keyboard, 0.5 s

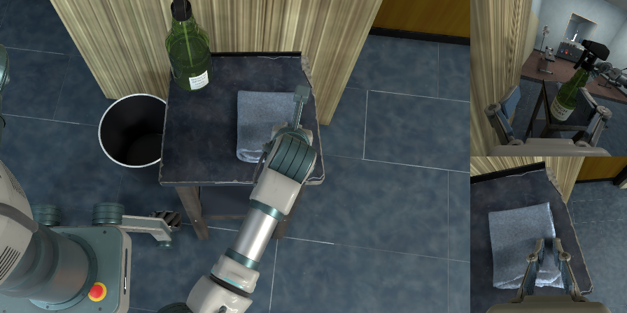R 102 928 376, 10 82 56, 98 0 -18, 15. L -189 759 636, 98 7 -18, -15 -27 -95, 96. Camera 1717, -1 95 33, 100 1 0

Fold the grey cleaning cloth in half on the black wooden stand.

R> d1 r1 w3 x11
